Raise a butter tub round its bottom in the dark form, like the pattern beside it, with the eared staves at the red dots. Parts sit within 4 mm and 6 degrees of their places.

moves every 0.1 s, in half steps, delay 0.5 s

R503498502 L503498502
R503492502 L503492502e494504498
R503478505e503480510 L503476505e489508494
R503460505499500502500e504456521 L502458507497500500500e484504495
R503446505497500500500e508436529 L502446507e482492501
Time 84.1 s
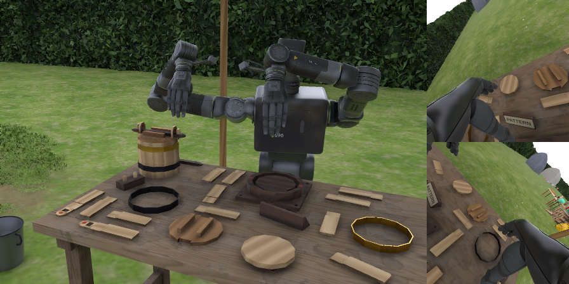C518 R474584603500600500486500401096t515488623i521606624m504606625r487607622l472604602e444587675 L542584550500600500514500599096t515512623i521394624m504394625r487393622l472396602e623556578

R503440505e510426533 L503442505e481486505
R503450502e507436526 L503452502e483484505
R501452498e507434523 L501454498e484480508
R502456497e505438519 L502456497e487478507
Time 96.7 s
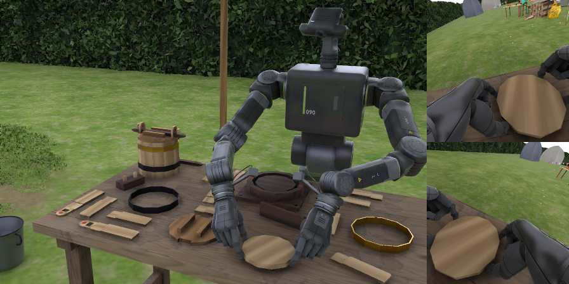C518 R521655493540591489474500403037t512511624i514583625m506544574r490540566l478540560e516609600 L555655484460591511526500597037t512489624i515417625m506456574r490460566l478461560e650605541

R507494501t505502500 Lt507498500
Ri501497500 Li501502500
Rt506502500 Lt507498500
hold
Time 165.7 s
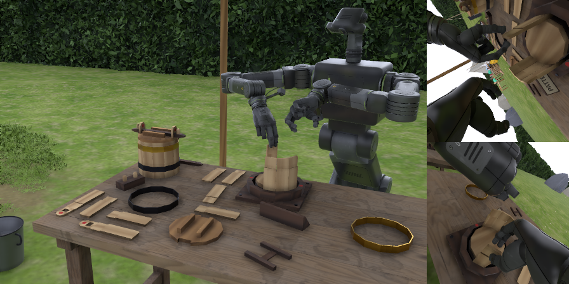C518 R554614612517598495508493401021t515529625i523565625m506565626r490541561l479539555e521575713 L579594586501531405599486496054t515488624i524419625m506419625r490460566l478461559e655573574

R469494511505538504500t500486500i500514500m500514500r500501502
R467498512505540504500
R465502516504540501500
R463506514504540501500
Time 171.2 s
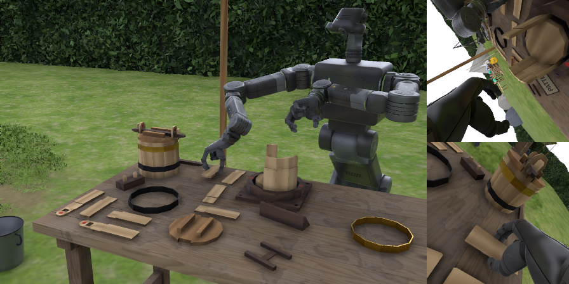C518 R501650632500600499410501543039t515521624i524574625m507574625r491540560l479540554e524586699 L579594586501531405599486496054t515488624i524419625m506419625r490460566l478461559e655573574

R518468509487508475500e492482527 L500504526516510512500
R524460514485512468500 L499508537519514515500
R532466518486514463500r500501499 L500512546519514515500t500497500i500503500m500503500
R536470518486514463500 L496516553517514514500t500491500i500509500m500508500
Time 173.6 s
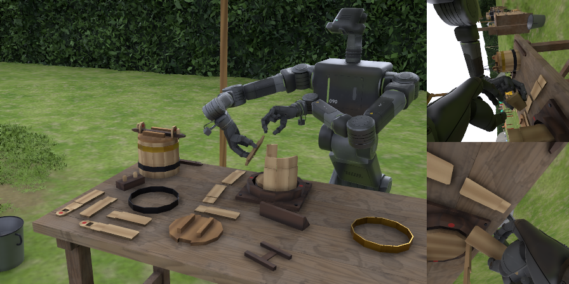C518 R540630627590526466494586550039t515521624i524574625m507574625r490543556l478542551e525593704 L556616644456550426590522462021t515471624i524435625m506435625r490460566l479461560e633606602

R502498501500500500500 L496504492500502503500e507510498
L489516476e522526492
L484522465499502502500t500495500i500504500m500505500e529528489
Rt502510498m499494498 L486516469
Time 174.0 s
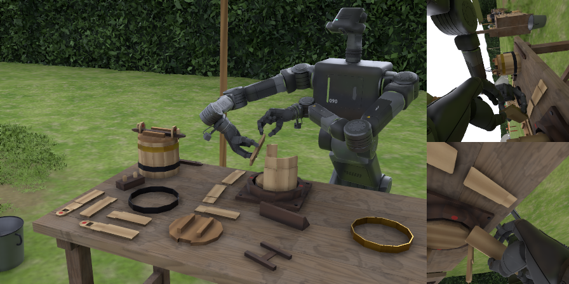C518 R541629627592520467499587549039t515521624i524574625m507574625r490543556l478542551e525594704 L554618646454548425589522460021t515471624i524435625m506435625r490460566l479461560e633608603

L490510480t500495500i500504500m500505500
R503498500 L495504491t500495500i500505500m500505500
Lt500496500m500505500
Lt500495500i500505500m500505500
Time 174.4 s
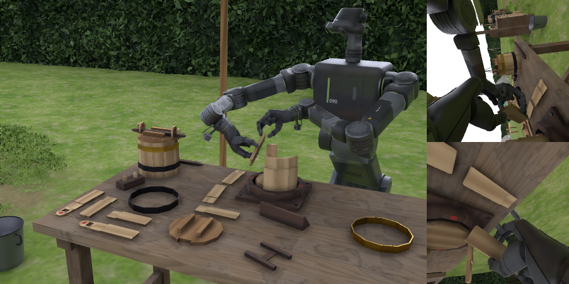C518 R541630627592520467499587549039t515521624i524574625m507574625r490543556l478542551e525594704 L553619644453548426588523459021t515471624i524435625m506435625r490460566l479461560e635610602

Rt499510499 L503498500t499500500i500505500m501500500
Li500505500m500499500
Lt500494498i499501499m500503499r500500499
Lt501488496i499502498m499505498r500500497l500500498
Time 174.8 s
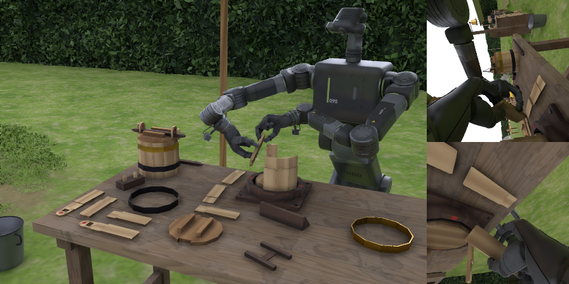C518 R541629627592520467499587549038t516521624i524574625m506574625r490543556l478542551e525594704 L550622639453548426588523459009t515465624i524440625m506441625r490460566l479461560e638612600

Rt500505499i500497500m500497500 Lt501485496i499504498m500506498l501500497
Rt501500500i500500501m500500501 Lt501488496i499505498r500500497
Rt500499500i500501500m500501500 Lm500506497r500500497l501499497
Rt500498500i500502500m500502500 Lr500500497
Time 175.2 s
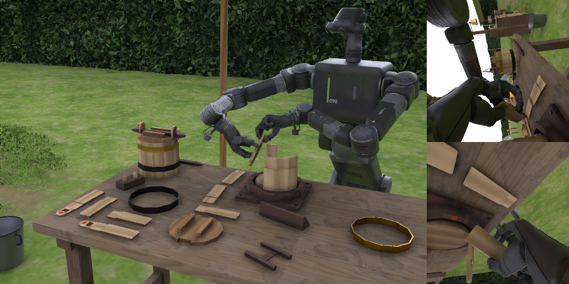C518 R541629626592520467499587549039t516520625i524574625m506574625r490543556l478542551e525594703 L550622639453548426588523459006t515465625i524445626m507443626r490460566l479461560e638612600

Rt500498500i500502499m500502499 Lr500500497l500500498
Rt500497500i500503500m500503500 Lr500500497l500500498
Rt499494500i500505500m500505500r500500503l501498502
Ri500505500r500499504l500499503 Lr500499497l500499498
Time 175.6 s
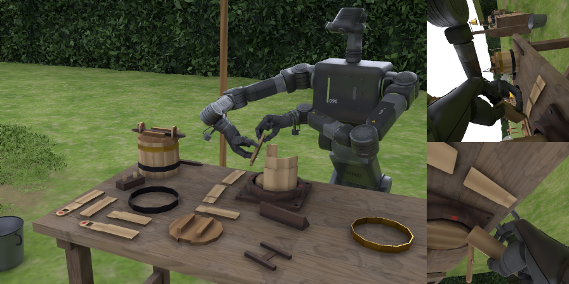C518 R541629626592520467499587549040t516520625i524575625m506574626r490543556l478542551e525594703 L550622639453548426588523459003t515462624i524443625m507444626r490460563l479461557e638612600

Rr500497504l500498506
Ri500501500r500498505l500499504
Ri500499500r500499505 Lr499499499l500499499
Rl501500502
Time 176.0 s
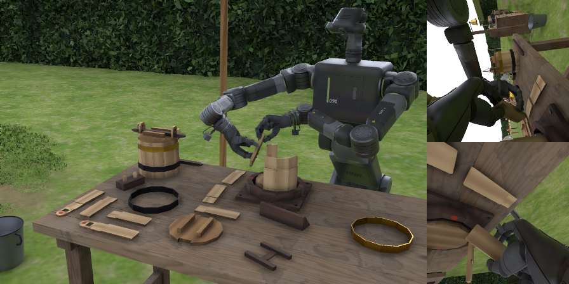C518 R541629626592520467499587549045t516517625i524578625m506577625r490543556l478542551e525594703 L550622639453548426588523459003t515463624i524444625m507444625r490460560l479460554e638612600

R491496505r500500502 L503496500502500501500
R469490514r500500502l500500502 L504496495503498502500r500498499
R460488515496492499500 L505496491507496501500
R469492507488480499500l500500501 L504494485511494499500
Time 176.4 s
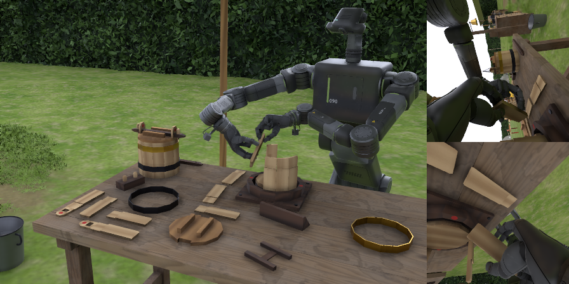C518 R541629626592520467499587549054t516512625i524582625m506581625r490540562l478539557e525594703 L550622639453548426588523459003t515463624i524444625m507444625r490459557l479459552e638612600

R484496498481470498500 L504492482514494498500
R487496495480466497500e507482452 L503492480514492498500
R489496494481466498500e507474449 L502490478513492500500
R488494493480466500500e510474449 L499490479513492500500e500488490
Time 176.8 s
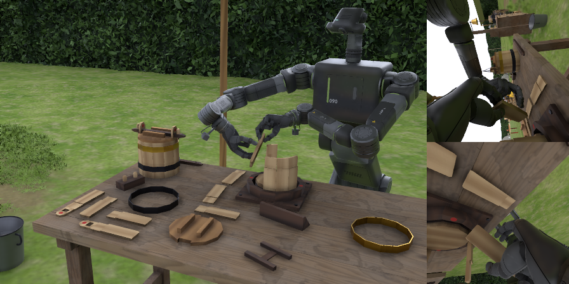C518 R538629628592520467499587549054t516512625i524581625m506581625r490540565l479539558e525593703 L550622639453548426588524459003t515463624i524444625m507444625r490458556l478458551e639612600

R492494491479466501500e512472446 L496488476514492501500e497480485
R492494491479466501500e515466446 L493488477516492500500e496478486
R493492489479466501500e519464444 L493486477514492498500e497482490
R493492489478466503500e523466442 L491486475514492498500e498488493
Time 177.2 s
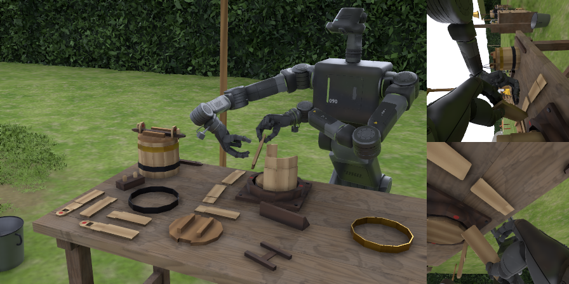C518 R532628629597515482493592539054t516512625i524581625m506581625r490540566l478539559e526591696 L550621635457555429590527466003t515463624i524444625m507444625r490457556l478458551e640613599

R496492489479466504500e526472444 L491486473513492500500
R496494489479466504500e530480442 L489484471514492501500
R496494489479466504500e537486443 L488484473514492501500
R496492489478466506500e534492450 L489484471513492500500
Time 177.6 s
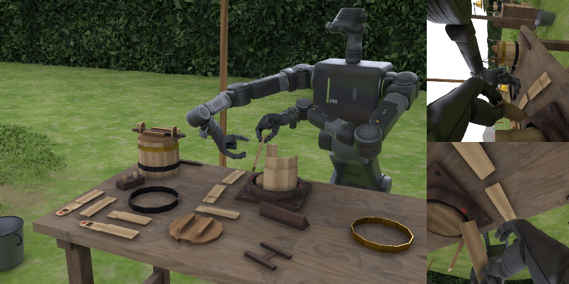C518 R530627628599513505486596522054t516512625i524581625m506581625r490540566l478539559e529585685 L549620631461563433592530474003t515463624i524444625m507444625r490457556l478458551e640610597

R497492490478466506500e533498458 L488484470513492500500
R499496492476468504500e525502469 L489484471513492500500
R501496493476468504500 L488484470513492500500t502489497m499507497
R502496494478468506500 L488484470513492500500
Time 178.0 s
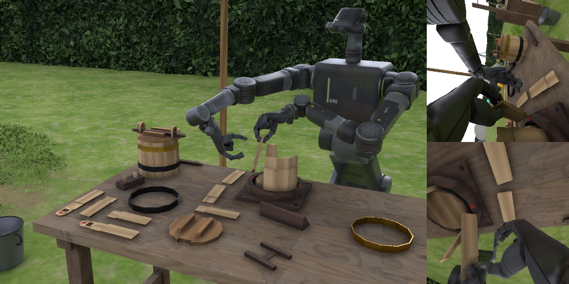C518 R528627626595517526482598503054t516512625i524581625m506581625r490540566l478539559e534579673 L547618625465569437593531482003t515463624i524444625m507444625r490457556l478458551e640608595

R502496494478468506500 L486484469514492501500
R502496494476468504500 L489484469514492501500
R502498494476470504500 L490484467513490500500
R502498494475470506500 L490484467513490500500e495482493
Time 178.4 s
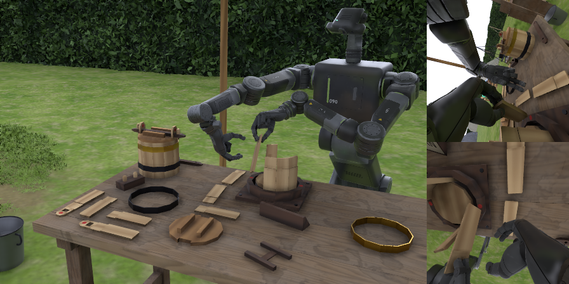C518 R526626624586525545480597483054t516512625i524581625m506581625r490540566l478539559e540578664 L544615619469576442594532491003t515463624i524444625m507444625r490457556l478458551e640607595

R502498497475470506500 L491484470513492500500e494468485
R501500498475470506500 L492484468513492500500e497468485
R501502498473470505500 L492486468513490500500e496478492
R503502500475470503500 L492486468513490500500
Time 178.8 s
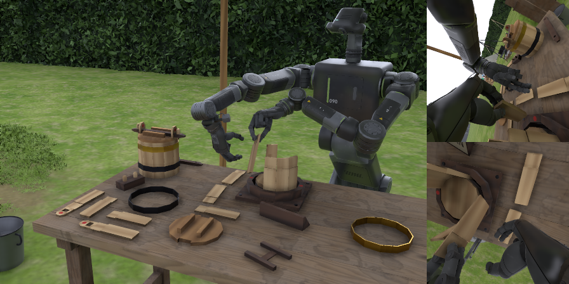C518 R525626623571538560485591461054t516512625i524581625m506581625r490540566l478539559e538573667 L541613612472582449595533501003t516463625i524444625m506445625r490457556l478458551e639605594

R504502501475470503500 L493488469514490498500
R503502500475470503500 L495486468513490500500
R503504502475472503500 L496486469513490500500
R503506502475472503500e487490533 L496488469513490500500
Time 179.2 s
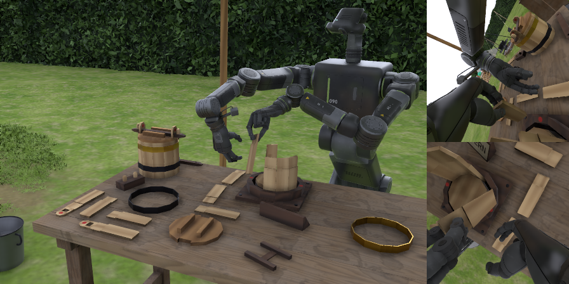C518 R524627622555551566492581442054t516512625i524581625m506581625r490540566l478539559e534568672 L539610605476586456594532510003t516463625i524444625m506445625r490457556l478458551e638600592

R502506504473470502500 L498488470513492500500
R502506504473470502500 L499490472513492500500e498482493
R502508507473470502500 L499490472513490500500e497474490
R502506507473470502500 L499490472513490500500e497474490
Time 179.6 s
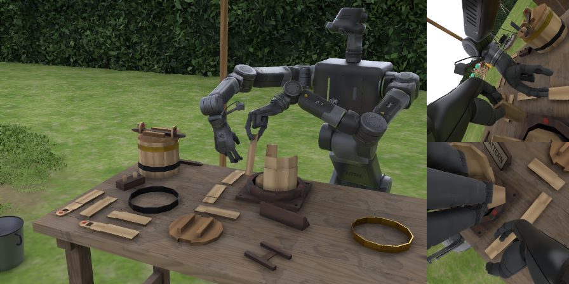C518 R523629622540564565506569428054t516512625i524581625m506581625r490540566l478539559e531566679 L537608599480590463593529520003t516463625i524444625m506445625r490457556l478458551e638598592

R502508507474470500500 L501490473513490500500e498480493
R502508507474470500500 L503492474511490499500
R502508507474470500500 L503492474511490499500
R502508507474470500500 L504494475514490498500t500489496m499506497
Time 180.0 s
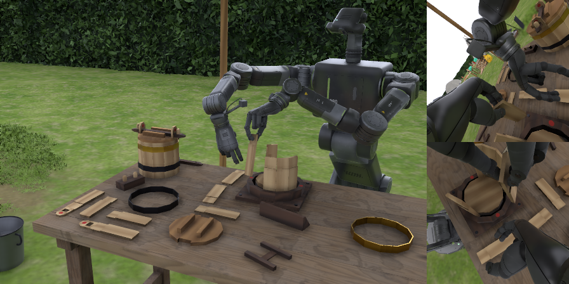C518 R523631622527575560519557420054t516512625i524581625m506581625r490540566l478539559e528565684 L536607594482593469592527528003t516463625i524444625m506445625r490457556l478458551e637596591

R503510510476470499500 L504494478514490498500
R503510510476470499500 L504496478511490499500
R501510508476470499500e494512521 L504496478511490499500
R501510508476468499500 L506496479512490497500
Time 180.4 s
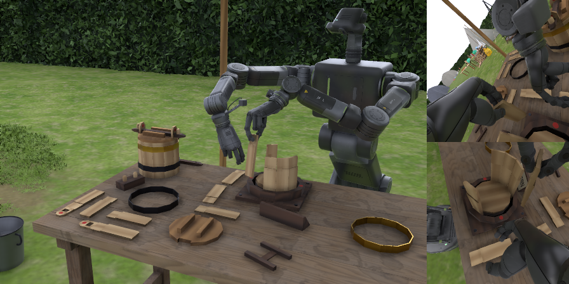C518 R522634623515586549537542417054t516512625i524581625m506581625r490540566l478539559e525566691 L536606588485596477590523537003t516463625i524444625m506445625r490457556l478458551e637592589

R499508507477468497500 L506496482512490497500
R501508508477468497500 L505498484511490499500e497486498
R502508507478468498500 L505500487511490499500e498482496
R501508506478468498500 L505500487512490497500e500482497
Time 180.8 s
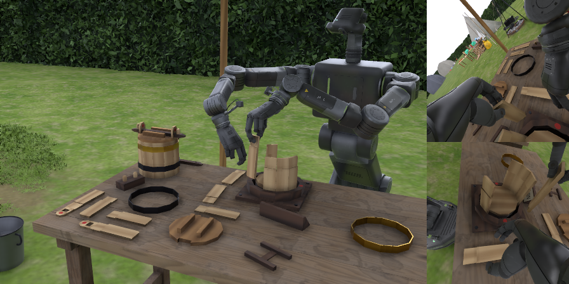C518 R522637624505594533557525422054t516512625i524581625m506581625r490540566l478539559e523570698 L536605583487598486587518546003t515463624i524444625m506445625r490457556l478458551e637591589

R501508506478466498500 L504498488511490499500e497484500
R501508506478466498500 L505500491508494499500
R501504506483474499500
L503496500500498500500
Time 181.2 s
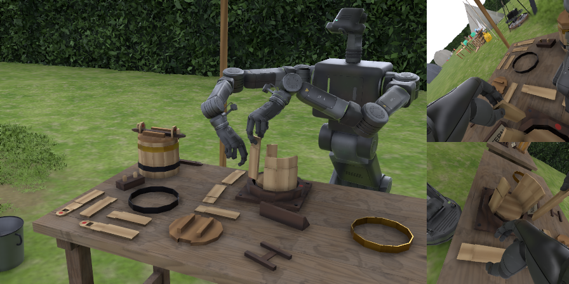C518 R521639625501598520572513432054t516512625i524581625m506581625r490540566l478539559e522573701 L537605580490599493584513553003t515463624i524444625m506445625r490457556l478458551e636589589

R502498501497496500500
hold
L504498501
R504504501 L504500501500502500500
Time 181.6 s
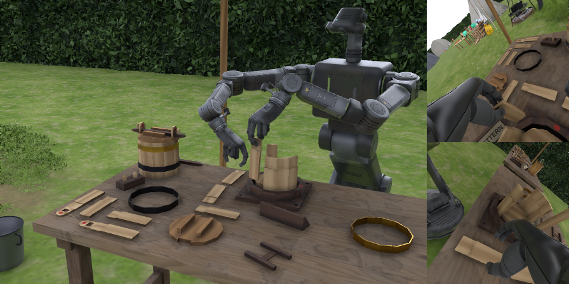C518 R520641626500600503588501452054t516512625i524581625m506581625r490540566l478539559e522577703 L537606578491600500581507559003t515463624i524444625m506445625r490457556l478458551e636586589

R504534501 L505510507502508494500
R506566502 L505520509501512488500e495492503
R504568501 L507522511500510490500e500490497
R503548500t499503500i500497500m500497500 L511518509501504496500e506496492
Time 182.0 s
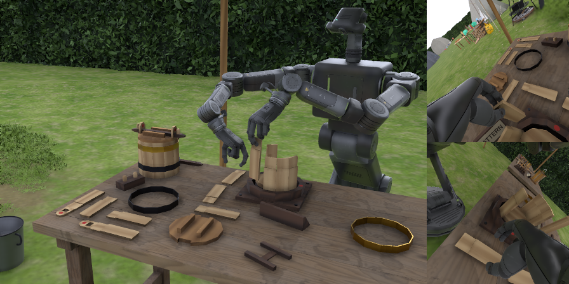C518 R520642626500600500590500456054t516512625i524581625m506581625r490540566l478539559e522577704 L537606578492600500580507559003t515463624i524444625m506445625r490457556l478458551e636586589

R503530500t499508500i500491500m500492500 L514514508
R504516501t500512500i500488500m500488500 L515512507
R504506501t500511500i500488500m500489500 L514512508
Rt500500499i499500500m500499500 L514514508
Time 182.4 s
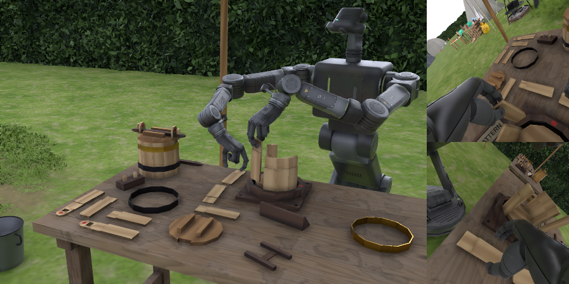C518 R521651626500600500590500456054t516512625i524581625m506581625r490540566l478539559e523583702 L538609579497600501584502555003t515463624i524444625m506445625r490457556l478458551e636585589

Rt501505499i499500500m500500499r500500499 L509518505
Rt501511498i499499499m500498498r500500497l501500498 L504518501
R502502501t501512498i500496499m500496499 L504512501499500502500
R502498501r500500497l501500497 L508510503496500505500
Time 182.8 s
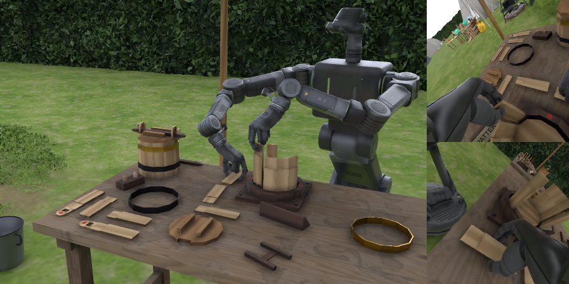C518 R521657626500600500590500455041t515518625i524574625m506574626r490540566l478539559e524585701 L539612580498600502584501554003t515463624i524444625m506445625r490457556l478458551e637586587

R504480501t500512498i500494499m500494499r500500497 L509506505495500506500
R504460501r500500497l500500498 L508504503496500505500
R503454500i499494499r500500497l500500498e495474506 L507498501498500503500
R502466501 Lt499489497
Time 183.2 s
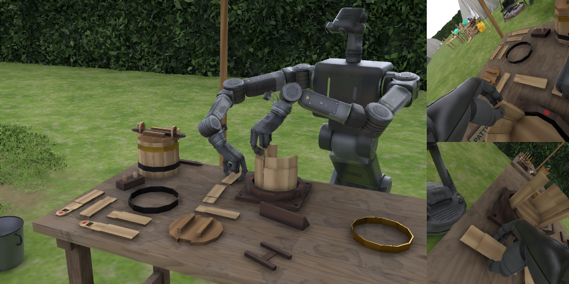C518 R521657626500600500590500455040t515518624i524573625m506573625r490540564l479539558e524585701 L541616582498600501584501554003t515463624i524444625m506445625r490457556l478458551e639590587

R502480501r500501497l500501498
hold
Rl500501498
Rr500501498l500501498
